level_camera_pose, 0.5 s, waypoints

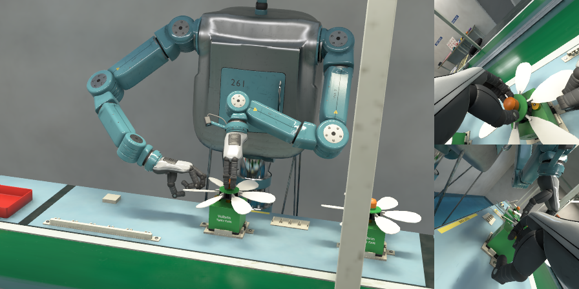R -40 733 1763, 43 90 -9, 88 -44 -17, 22, tips 16 21 107, 17 73 107, 7 43 74. L 65 666 1709, 1 100 0, 1 0 100, 23, tips 15 -28 124, 24 -67 125, 6 -66 125. Base. Camera 810, 1 31 95, 100 -5 0
R490683691543590491588456483022t500500500i500500500m500500500 L516667677501600500501500600023t500500500i500500500m500500500 B500500500

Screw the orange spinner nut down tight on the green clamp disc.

L517667677500600499578500563005t501485496i499508498m500507497
